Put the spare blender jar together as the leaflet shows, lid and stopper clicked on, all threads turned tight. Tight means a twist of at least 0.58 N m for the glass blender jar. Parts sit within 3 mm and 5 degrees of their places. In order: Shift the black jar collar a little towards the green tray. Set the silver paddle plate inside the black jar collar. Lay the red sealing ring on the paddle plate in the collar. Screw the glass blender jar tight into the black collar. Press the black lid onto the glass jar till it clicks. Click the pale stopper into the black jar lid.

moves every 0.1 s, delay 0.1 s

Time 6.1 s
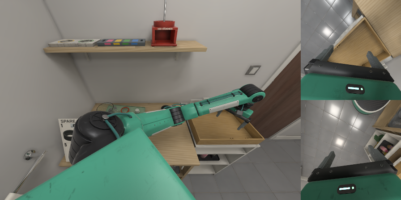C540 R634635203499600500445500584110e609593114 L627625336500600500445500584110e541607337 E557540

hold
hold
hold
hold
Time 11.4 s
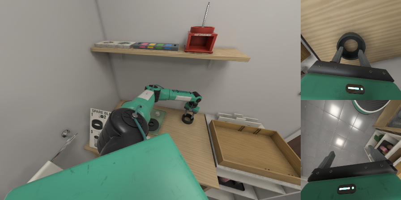C539 R627636177499600500463500593110e585594095 L590674404500600500425500566050e504593379 E568539

L499509499
L499505499500500499524
hold
L499501500500500500500
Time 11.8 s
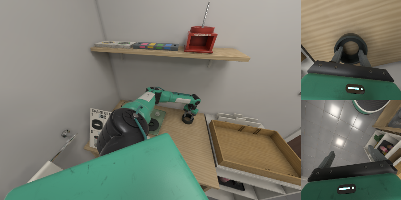C539 R627636177499600500463500593110e585594095 L590680404500600500425500566063e505595378 E568539

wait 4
R499499500
hold
hold
L499499499
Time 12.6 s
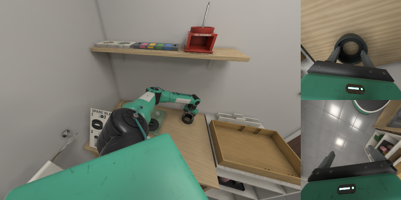C539 R627636177499600500463500593110e586594095 L590680405500600500425500566068e505596378 E568539

L498493498
L496486496
L489484491
L482489486
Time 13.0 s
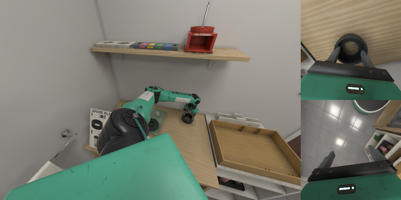C539 R627636177499600500463500593110e585594095 L589677403500600500425500566068e503594378 E568539

L481498484e482493505
L484505486
L490509491500500500500
L495510496
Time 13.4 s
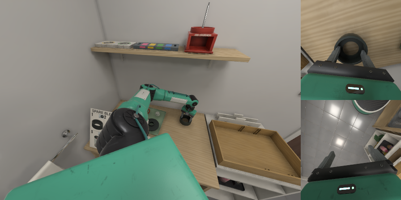C539 R627636177499600500463500593110e586594095 L582677397500600500425500566068e496592381 E568539

L499507499
L499504499
hold
hold
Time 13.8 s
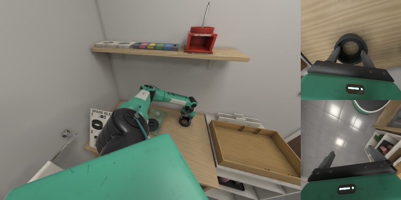C539 R627636177499600500463500593110e585594095 L582680397500600500425500566068e495593380 E568539

hold
L499500500500500500490
L499500500500500500490
L499500499501500500497
L499499499
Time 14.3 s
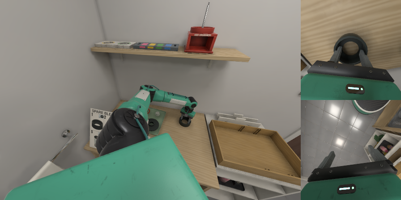C539 R627636177499600500463500593110e586594095 L582680397500600500425500566058e495593380 E568539

L499494499500500500500
L499484500
L498478500
L496476501
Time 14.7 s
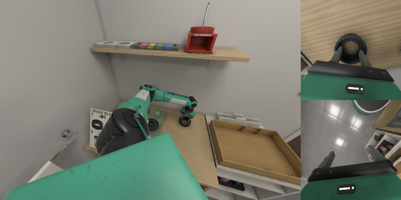C539 R627636177499600500463500593110e585594095 L582678397500600500425500566055e494592381 E568539

L488478504500499500500
L476479509500498500500
L462481513500491500500
L450483518500481500500
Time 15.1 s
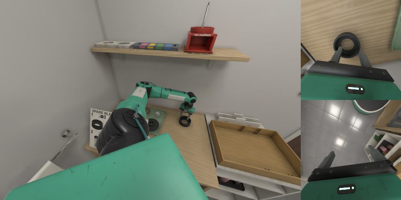C539 R627636177499600500463500593110e585594095 L576669399500600500424500565055e488587383 E568539

L442485521500476500484
L439487522500476500500
L438488521500478500500
L438488522500479500500
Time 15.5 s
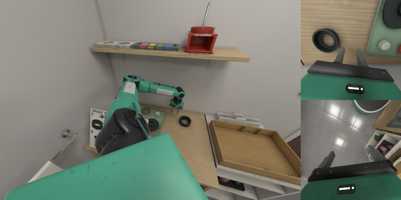C539 R627636177499600500463500593110e586594095 L554663407500600500408500539039e469577384 E568539

L437488523500479500500
L438489522500480500500
L437489522500480500500
L438489522500480500500
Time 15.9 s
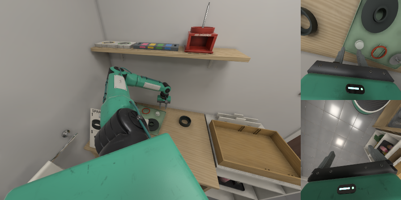C539 R627636177499600500463500593110e586594095 L528658417500600501400500510039e451563381 E568539

L437489522500479500500e474472488
L438489522500479500500e477477488
L438489522500479500500
L438489522500479500500
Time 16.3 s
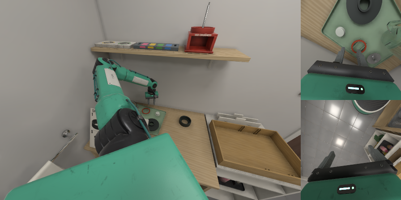C539 R627636177499600500463500593110e586594095 L502654427500600500402500480039e440550376 E568539

L438493521500476500500
L441497521500471500500
L446504518500475501500
L455511515500487501500
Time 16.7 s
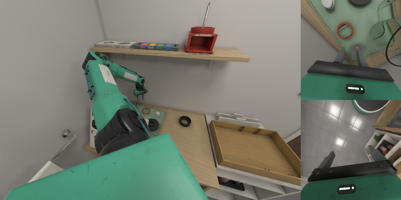C539 R627636177499600500463500593110e586594095 L477652436501600500416501446039e434543372 E568539

L466518511500496500500
L478521508
L487520504
L494516501
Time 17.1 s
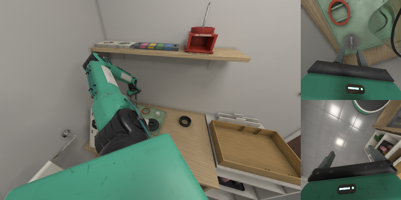C539 R627636177499600500463500593110e586594095 L462659441501600500423500436039e436546373 E568539

L497511499
L499506499
L499503499
hold
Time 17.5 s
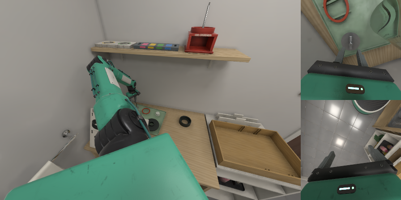C539 R627636177499600500463500593110e586594095 L460665442500600500423500437039e437549375 E568539

hold
hold
L500498498
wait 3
L500508499500494500500
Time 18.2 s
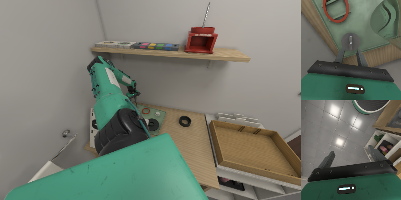C539 R627636177499600500463500593110e586594095 L460665442500600500423500437039e438549375 E568539

L501517498501488500500
L502524498501487500500
L501525498500490500500
L501522498500495500500
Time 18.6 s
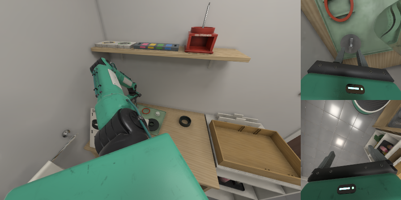C539 R627636177499600500463500593110e586594095 L461672442500600500432500427039e440553377 E568539

L500516499
L499509499
L499504498500500500462
L499501499
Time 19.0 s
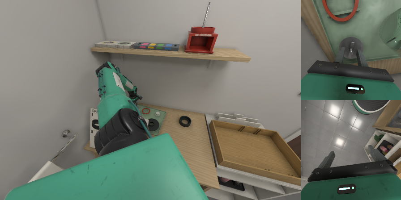C539 R627636177499600500463500593110e586594095 L461679442500600500435500424039e444558378 E568539

L500500499
L500500499
hold
hold
L500490499
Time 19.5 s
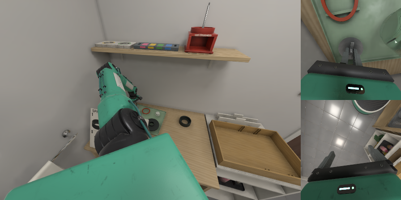C539 R627636177499600500463500593110e586594095 L461680442500600500435500424015e444558379 E568539

L500479499500501500500
L500472500500505500500
L503472501500511500500
L505478502500519500500
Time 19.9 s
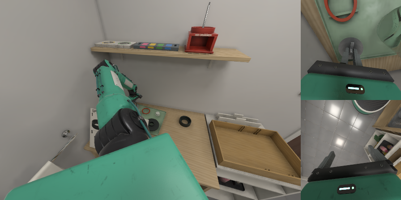C539 R627636177499600500463500593110e586594095 L461674442500600500433500426014e441554377 E568539

L506486502500525500500
L507492501500527500500
L509494500500526500500
L518492495500528499500
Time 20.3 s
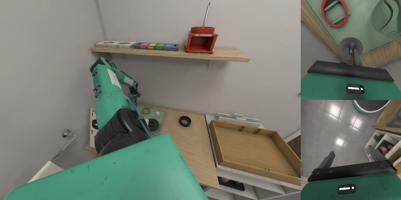C539 R627636177499600500463500593110e586594095 L464667443500600500412500452014e440552376 E568539

L531490489500530499500
L546488480500523500500
L556488474500513500500
L560488470500508500500
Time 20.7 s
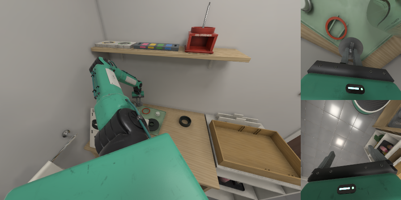C539 R627636177499600500463500593110e586594095 L477664439500600500401500488014e439551376 E568539

L561489469500507500500
L561491469500507500500
L562493470500507499500
L562494471500506499500
